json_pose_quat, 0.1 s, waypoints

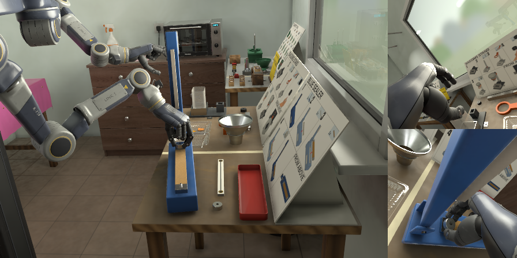R 496 55 85, 0 1 -100, 94 -33 0, 20, tips 13 29 125, 24 63 126, 6 64 126, -10 40 66, -21 39 59. L 452 380 273, 68 18 -71, -68 -18 -71, 48, tips 15 -15 124, 24 -78 125, 6 -79 125, -10 -40 66, -21 -39 59. Base. Camera 511 -1008 554, 3 93 -37, 100 -6 -7
{"right": {"position": [0.496, 0.055, 0.085], "rotation": [0.002, -0.815, -0.580, -0.003], "gripper": 0.020, "thumb": [0.013, 0.029, 0.125], "index": [0.024, 0.063, 0.126], "middle": [0.006, 0.064, 0.126], "ring": [-0.010, 0.040, 0.066], "little": [-0.021, 0.039, 0.059]}, "left": {"position": [0.452, 0.380, 0.273], "rotation": [0.303, -0.731, 0.564, -0.234], "gripper": 0.048, "thumb": [0.015, -0.015, 0.124], "index": [0.024, -0.078, 0.125], "middle": [0.006, -0.079, 0.125], "ring": [-0.010, -0.040, 0.066], "little": [-0.021, -0.039, 0.059]}, "base": [0.000, 0.000, 0.000]}

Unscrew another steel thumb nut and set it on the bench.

{"right": {"position": [0.496, 0.054, 0.084], "rotation": [0.000, -0.619, -0.785, 0.001], "gripper": 0.004, "thumb": [0.016, 0.045, 0.121], "index": [0.023, 0.056, 0.124], "middle": [0.006, 0.060, 0.123], "ring": [-0.010, 0.040, 0.063], "little": [-0.021, 0.039, 0.057]}, "left": {"position": [0.453, 0.379, 0.273], "rotation": [0.302, -0.735, 0.560, -0.232], "ring": [-0.010, -0.041, 0.066]}}
